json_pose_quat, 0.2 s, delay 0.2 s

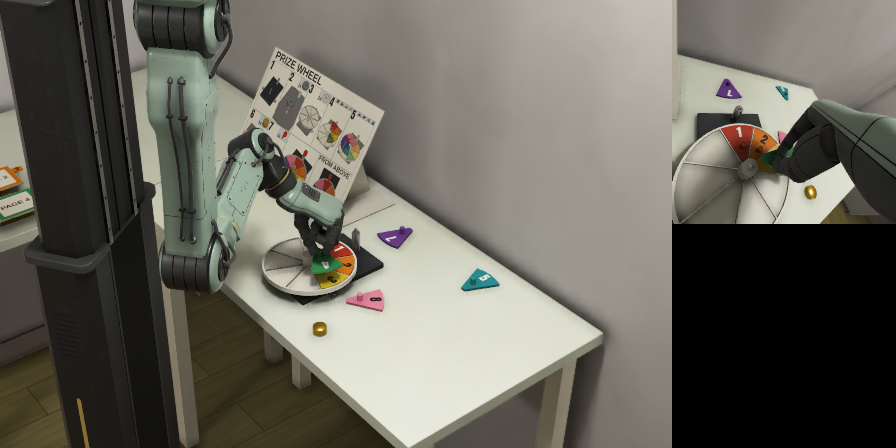R 169 345 99, 1 1 -100, 98 20 1, 0, tips 20 42 149, 22 67 150, 8 54 76, -13 51 68. Base. Camera 735 -1331 1367, -25 79 -56, 95 30 0
{"arm": {"position": [0.169, 0.345, 0.099], "rotation": [0.000, -0.633, -0.774, -0.008], "gripper": 0.000, "thumb": [0.020, 0.042, 0.149], "index": [0.022, 0.067, 0.150], "middle": [0.008, 0.054, 0.076], "ring": [-0.013, 0.051, 0.068]}, "base": [0.000, 0.000, 0.000]}

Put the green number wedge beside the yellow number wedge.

{"arm": {"position": [0.145, 0.323, 0.075], "rotation": [0.001, -0.775, -0.632, 0.001], "thumb": [0.021, 0.051, 0.146], "index": [0.023, 0.059, 0.148]}}
